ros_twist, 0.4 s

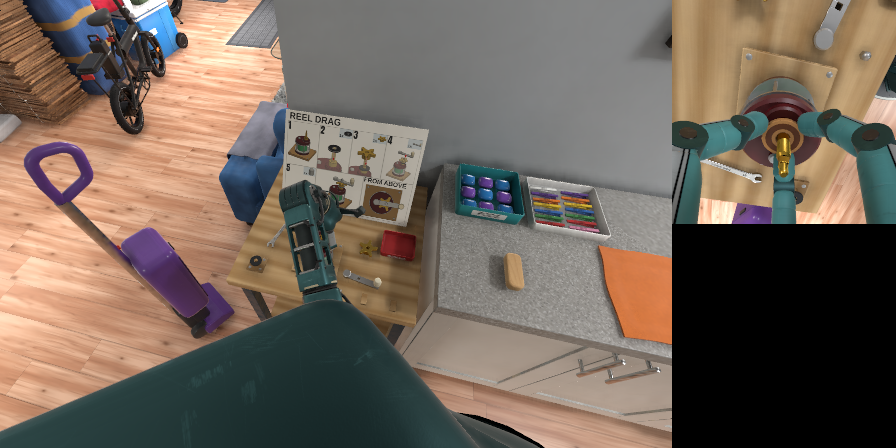R 214 495 115, 0 0 -100, -82 -57 0, 29, tips 0 -24 152, 19 11 152, -20 11 151. Base. Head 66 54. Camera 60 67 807, 24 54 -81, 91 -41 0

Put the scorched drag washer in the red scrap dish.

twist: {linear: {x: 0.000, y: -0.001, z: 0.057}, angular: {x: 0.00, y: 0.00, z: 0.00}}
gripper: {position: 0.014}
thumb: {thumb_x: 0.000, thumb_y: 0.000, thumb_z: 0.000}
index: {index_x: 0.000, index_y: 0.000, index_z: 0.000}
middle: {middle_x: 0.000, middle_y: 0.000, middle_z: 0.000}
cmd_vel: {linear: {x: 0.000, y: 0.000}, angular: {z: 0.000}}
head: {pan: 0.00, tilt: 0.00}
